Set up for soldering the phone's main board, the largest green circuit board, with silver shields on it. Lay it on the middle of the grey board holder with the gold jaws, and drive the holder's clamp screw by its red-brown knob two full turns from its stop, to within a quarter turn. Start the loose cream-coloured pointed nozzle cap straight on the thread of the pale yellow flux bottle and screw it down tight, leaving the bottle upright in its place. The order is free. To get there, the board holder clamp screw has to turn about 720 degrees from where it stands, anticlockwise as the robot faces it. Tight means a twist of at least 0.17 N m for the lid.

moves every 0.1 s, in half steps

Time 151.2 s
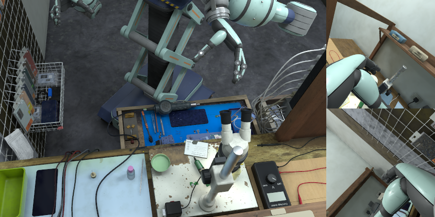C557 R433674457555500417418483445096t515488623i521606624m504606625r487607622e424745561 L543654383457546422411489543096t515512623i521394624m504394625r487393622e617657448

R503498503 L503498503
L503498503t507496501i500497499m500499500
Lt537474501i501491496m500491499r500496499
Lt558443487i503475486m500478495r499487495
Lt552417467i505469479m500461482r496472485
R501498502 Lt512410453i505469475m500464479r495469480
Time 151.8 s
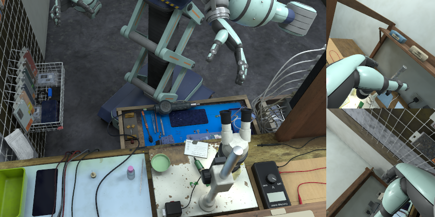C557 R433674457555500417418483445096t515488623i521606624m504606625r487607622e424745561 L543654384457546422411489543076t573463613i524373613m504371620r486380616e617657448

Lt487436463i503483483m501480487
Li501497496m501493493r499491492
Lt487490496i499504504m500501500
Lt494506506i493525519m499525515r501512509
Lt491521511i491557526m499576514r502552520
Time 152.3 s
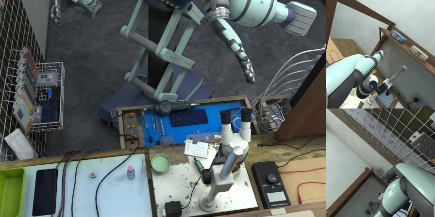C557 R433674457555500417418483445096t515488623i521606624m504606625r487607622e424745561 L543654384457546422411489543024t559400578i524368609m504356609r483360603e617657448

Lt482535511i493577518m501597484r505591497
Lt471544500i497561506m503577455r506586459
Lt473536494m502535458r506550450
Lt480525493i500512498m501508480
Lt491510497m500502493
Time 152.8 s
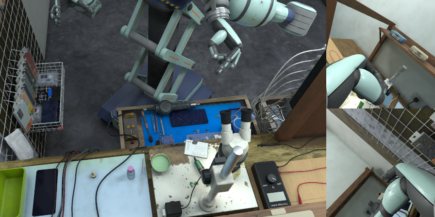C557 R433674457555500417418483445096t515488623i521606624m504606625r487607622e424745561 L543654384457546422411489543000t526451583i517445627m506456579r490460572e617657448

Lm500500496r500500494
R503504503 L503502503t498502499i500505499
R503516503e496514495 L503516503e488502492
R501532502e495532494 L503532503m500500499e487520490
R501546502e496544495 L501546502t499501499e488532492
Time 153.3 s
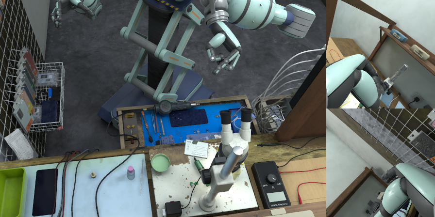C557 R433678458555501417418483445096t515488623i521606624m504606625r487607622e424749562 L543658384457546422411489543000t521456581i517453624m506456575r490460566e618661448

R503548500e499544498 L501550502e490532490
R503546500e497540500 L503546503e490530490
R503540503e495538497 L503540503e488526492
R501538504e495538494 L503536503e488526492
R501538502e494538492 L503538503e488526492
